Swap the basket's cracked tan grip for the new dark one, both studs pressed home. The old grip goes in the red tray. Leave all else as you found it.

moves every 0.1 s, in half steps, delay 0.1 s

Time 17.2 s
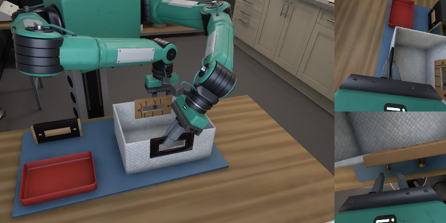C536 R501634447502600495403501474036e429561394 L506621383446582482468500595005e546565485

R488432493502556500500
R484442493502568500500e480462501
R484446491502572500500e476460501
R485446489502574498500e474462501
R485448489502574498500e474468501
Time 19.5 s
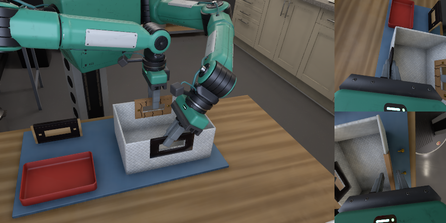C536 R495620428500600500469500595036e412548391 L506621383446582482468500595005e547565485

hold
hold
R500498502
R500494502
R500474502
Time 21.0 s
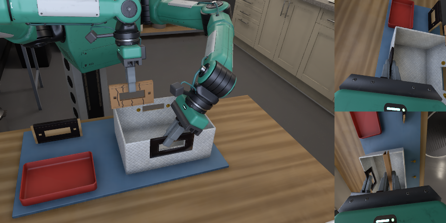C536 R475598408509597477470525592010e383539391 L506621383446582482468500595005e546565485

R420500420470500492500e398520501
R420502420470500490500e398526507
R422506422470500490500
R426526426470500490500
R433544433470502490500
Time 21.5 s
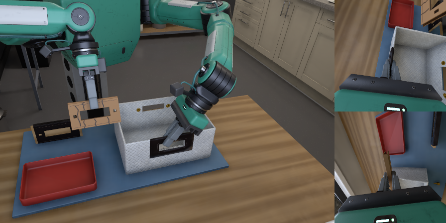C536 R454601386517586452473551582010e355548393 L506621383446582482468500595005e547565485

R439560439470502492500
R443568443472500493500e431562515
R445572445472498493500e433562519
R448566449472500491500
R458552462478500493500
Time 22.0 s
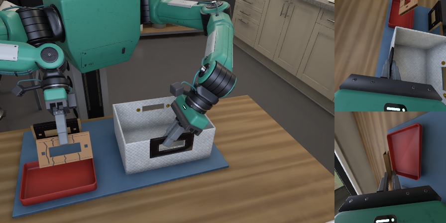C536 R439619370523570432478572566010e336565397 L506621383446582482468500595005e547565485

R471534475486500495500
R487514487
hold
R500496502498500500500
hold
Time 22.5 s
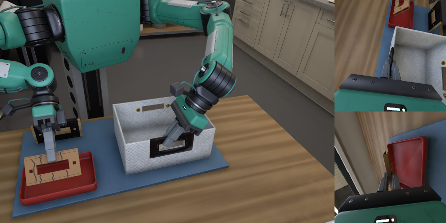C536 R435624367524565428480576561010e331570399 L506621383446582482468500595005e547565485

R500498502
hold
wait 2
R504512506
R506528508
R506536508
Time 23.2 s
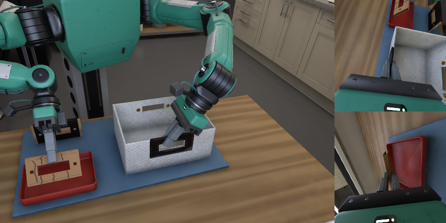C536 R435627367524564427480577561010e332571399 L506621383446582482468500595005e547565485

R506534508e517514489
R504526506e510516493
R502516504
hold
R500500502500500500535
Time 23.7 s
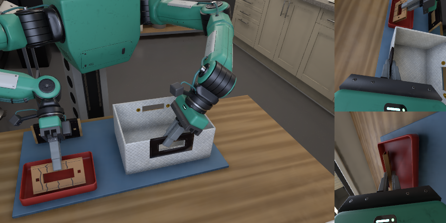C536 R436633368524564427480577561010e334573397 L506621383446582482468500595005e547565485

hold
hold
hold
hold
hold
R495490518
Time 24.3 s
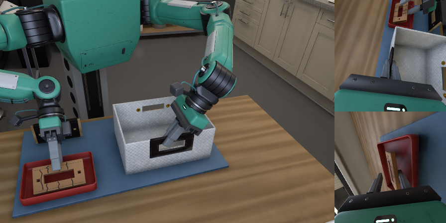C536 R436634368524564427480576561045e334573397 L506621383446582482468500595005e547565485

R490480534500500500495
R488474541506500502500
R488470539514500505500
R486462539528500509500
R484458541541502514500
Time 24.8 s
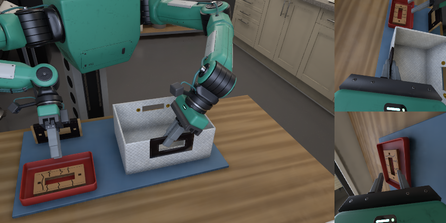C536 R433627377522573435477569569040e330572400 L506621383446582482468500595005e547565485

R484458545547502516500
R483464553547500516500
R478478569547500516500e502476500
R472494581547500516500
R470506587547500516500
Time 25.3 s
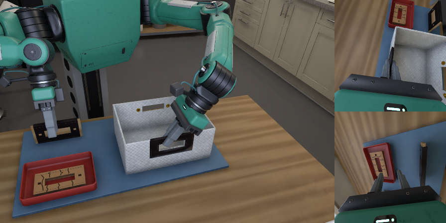C536 R427620393510595472470530591040e330567401 L506621383446582482468500595005e547565485

R470512587545500516500
R474510571535500512500
R481508549526500509500
R491504526514500505500
R497502510
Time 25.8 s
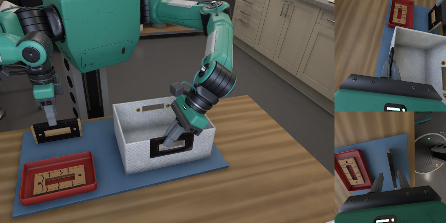C536 R421623407500600499468501595040e329568401 L506621383446582482468500595005e547565485

hold
R500498504
hold
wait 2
R502516504
R504534506502500500500
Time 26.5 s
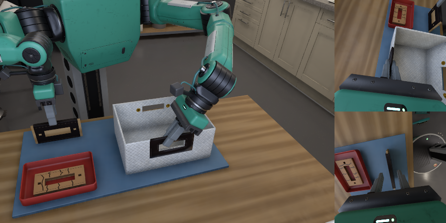C536 R421624408500600500468500595040e329568401 L506621383446582482468500595005e547565485

R504538506
R504532506e508498494
R504520506
hold
hold
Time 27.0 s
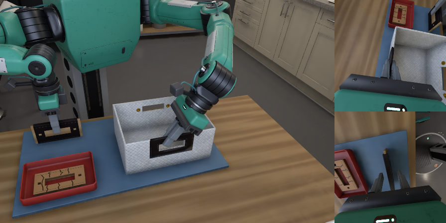C536 R422632409500600501468499595040e330568400 L506621383446582482468500595005e547565485

R500498502498500500460
hold
hold
hold
hold
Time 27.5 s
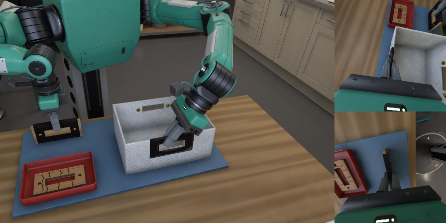C536 R422632409500600500468500595010e331568400 L506621383446582482468500595005e547565485

hold
R500472502
R500446502
R500424502
R502412502
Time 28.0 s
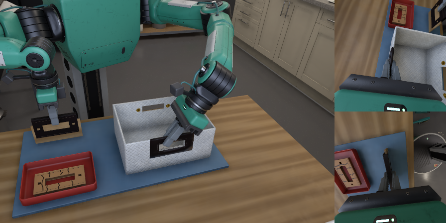C536 R422622409500600500468500595010e330567401 L506621383446582482468500595005e547565485

R506406504
R514408507e520460495
R535418512e543444486
R561430519
R587456524
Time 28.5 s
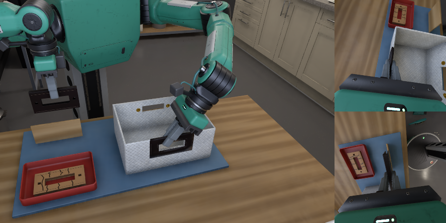C536 R427602410500600500468500595010e334558400 L506621383446582482468500595005e547565485

R605480529
R613496532e622448472
R612498534e621452480
R610500534500502498500e623462486
R612500534e623470492
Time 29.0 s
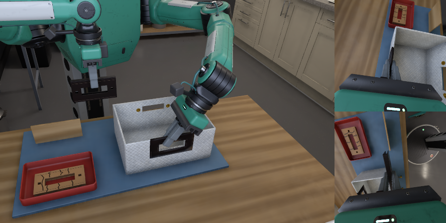C536 R458597418499600500469500595010e370541392 L506621383446582482468500595005e547565485

R613500532e622476500
R613500532e622482506
R608508534e618490510
R604514533e611498514
R581514526e589504515
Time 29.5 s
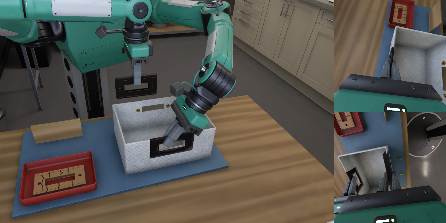C536 R487599426499600500469500595010e402536394 L506621383446582482468500595005e547565485

R555512519e560508509
R528508509e530508504
Re512506501
hold
hold
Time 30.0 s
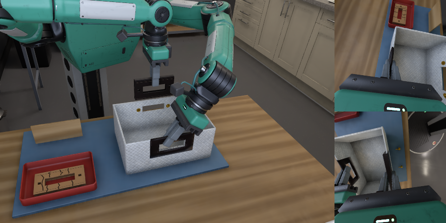C536 R495601428500600500469500595010e409536395 L506621383446582482468500595005e547565485

hold
R500506502
R500514502
R500520502
R500524502
R500538502
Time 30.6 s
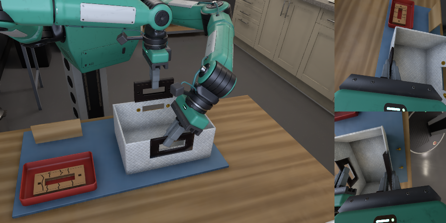C536 R495605428500600500469500595010e410538394 L506621383446582482468500595005e547565485

R498550502
R498556502
R500550502
R500536502e510516497
R500520502e506508498
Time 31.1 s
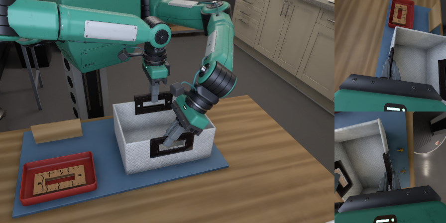C536 R495618428500600500469500595010e412544393 L506621383446582482468500595005e547565485

R498508502e504506498
Re502506498
R500500502
hold
hold
R500498502
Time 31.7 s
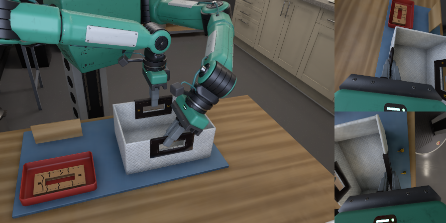C536 R495620428500600500469500595010e412544392 L506621383446582482468500595005e547565485

hold
hold
hold
R500498502500500500526
hold
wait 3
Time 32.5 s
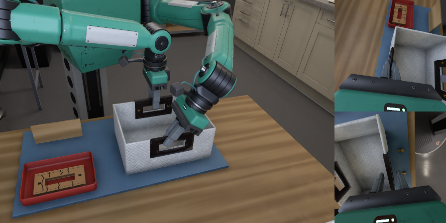C536 R495620428500600500469500595036e412544392 L506621383446582482468500595005e547565485

R498478502
R498456504500498500500
R501448520500482500500
R504456542498460500500
R505476558498442502500
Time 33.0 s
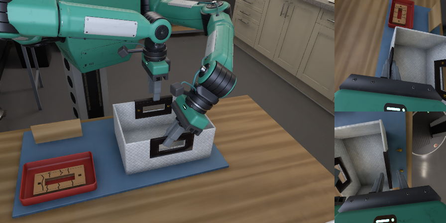C536 R495612431500600500461500592036e412542393 L506621383446582482468500595005e547565485

R507498564498430502500e540506510
R509518557498424502500e542516508
R510530545498424500500e540526504
R510540531498424500500e534534500
R513546519498424500500
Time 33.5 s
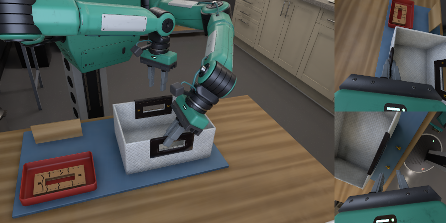C536 R498616445500600498409501542036e422545396 L506621383446582482468500595005e547565485

R515550515498424502500
R515550513498424502500
R513552513496426500500
R511556513498432500500
R508556508498456500500
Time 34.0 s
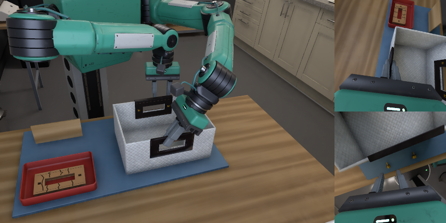C536 R502630448501600496403500476036e430557395 L506621383446582482468500595005e547565485

R504550504500482500500e514526501
R500532502e504514498
Re500508498
hold
R500498502
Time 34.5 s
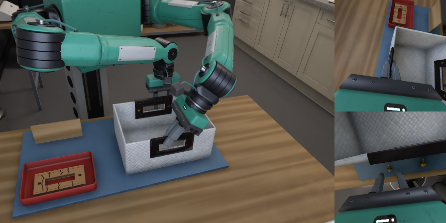C536 R503637448501600496405500468036e431560395 L506621383446582482468500595005e547565485

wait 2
R500510502
R500520500498502500500
R500524500
R500520500
R500512500
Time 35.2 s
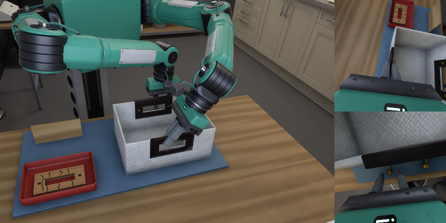C536 R503642448501600495405500469036e433563395 L506621383446582482468500595005e547565485

hold
R498500502
R498500502500500498464
hold
hold
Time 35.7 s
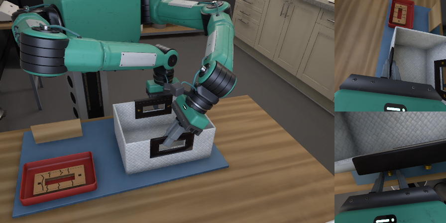C536 R503643447502600495405500469021e432563395 L506621383446582482468500595005e547565485

hold
hold
hold
R500480502
R498460500
R498438500
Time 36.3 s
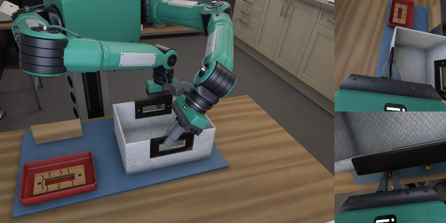C536 R503640447502600495405501469013e432561395 L506621383446582482468500595005e547565485

R498426498
R502430492
R505446482
R507470476
R507488474
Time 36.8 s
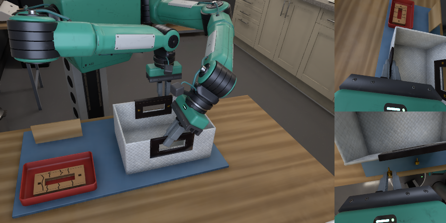C536 R504625444502600495405501469013e428554395 L506621383446582482468500595005e547565485

R505498484
hold
R500498500
hold
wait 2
R498498496500502500500
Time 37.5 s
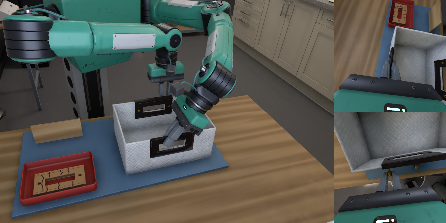C536 R505624441502600495405500469013e427555394 L506621383446582482468500595005e547565485

R499500488500504500500
R499500486
R501498488
R503498488
R505498490
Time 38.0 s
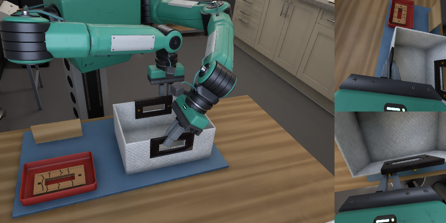C536 R505624438502600496404500471013e426555393 L506621383446582482468500595005e547565485

R502498494
hold
hold
R502498496e502496502 L498500506
R505498488 L497500510
R505498484498502500500 L495502514
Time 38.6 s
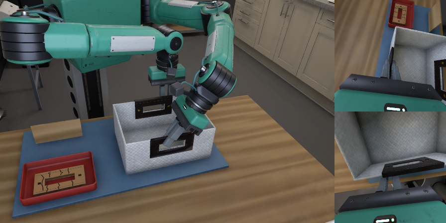C536 R505624436502600496404501470013e425555394 L506621383446582482468500595005e547565485

R505498478 L493504520
R507500472 L491508526
R508500468 L490510530
R508500466492504500500
hold
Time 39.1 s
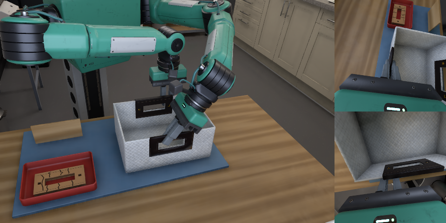C536 R506624437501600499404501470013e426556393 L506620384446582481469501595005e548565486

hold
hold
R501500474 L497508518
R499500482 L499506512
R499500488492500500500 L502502504
R496500494 L502500500
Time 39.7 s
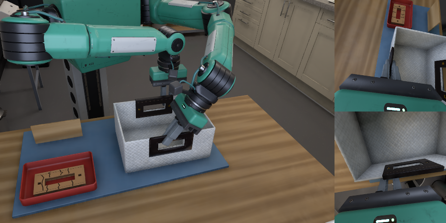C536 R506624436501600498404501471013e426556393 L506621384445582482469500595005e547565485

R494498500 L500498500
R494498506 L500498500
hold
hold
hold
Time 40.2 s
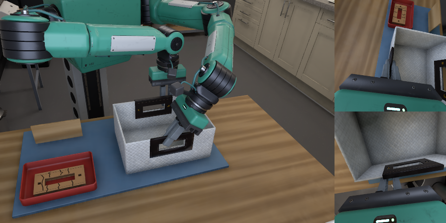C536 R505624436501600495404500470013e426555394 L506621384446582482468499595005e547565485

R500498502500500500500
hold
hold
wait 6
R498498502500500500523
hold
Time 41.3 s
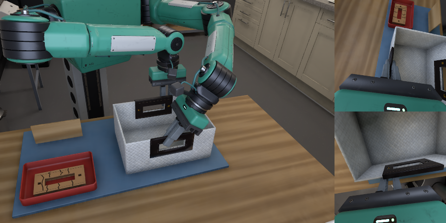C536 R506624436501600495405500470026e426555394 L506621383445582482468500595005e547565485

hold
hold
R493500514
R482502537500502500500
R458510540
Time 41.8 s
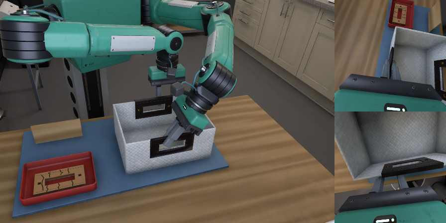C536 R504625439501600495404500471036e426555394 L506621383445582482468500595005e547565485

R425522518500500500500
R400534497500498500500
R392538489
R412538490e431516476
R446536495
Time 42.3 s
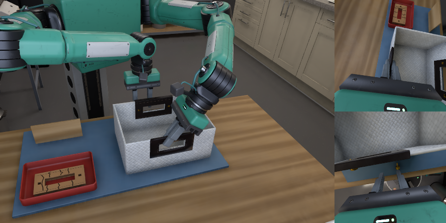C536 R481633439502600495405500470036e409558387 L506621383445582482468500595005e547565485

R478528499
R494514502
R498504502
hold
hold
hold
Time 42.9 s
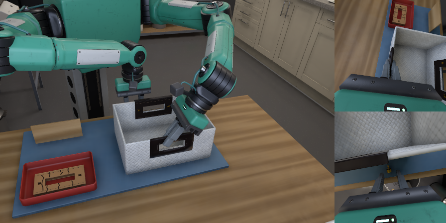C536 R478638439502600495405500470036e407560386 L506621383445582482468500595005e547565485

R502508504500498500500
R502520504
R502524504
R502520502
R500512502
R500504502
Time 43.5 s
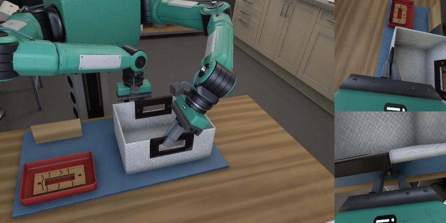C536 R478643439501600495405500469036e409563386 L506621383445582482468500595005e547565485

R500500502
R500498502500500500464
hold
R500498502
hold
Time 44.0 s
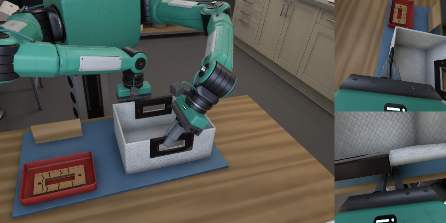C536 R478643439501600496405500469013e409563386 L506621383445582482468500595005e547565485

hold
hold
R500480502
R502460502
R502438500
R502426498e488458507
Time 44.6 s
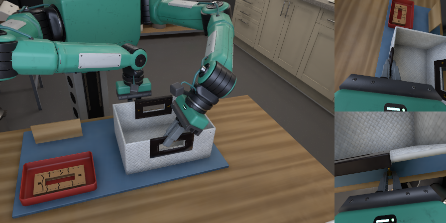C536 R479638439502600496405500469013e407560386 L506621383445582482468500595005e547565485

R505430490
R509446482
R509470474
R509488474
R505498484498498500500
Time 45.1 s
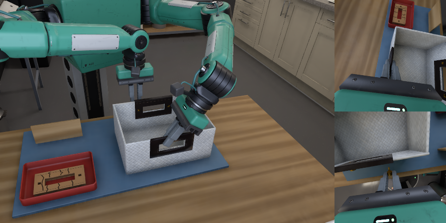C536 R480624435501600496405500469013e403554387 L506621383446582482468500595005e547565485

hold
hold
R500498502
hold
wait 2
R498500498
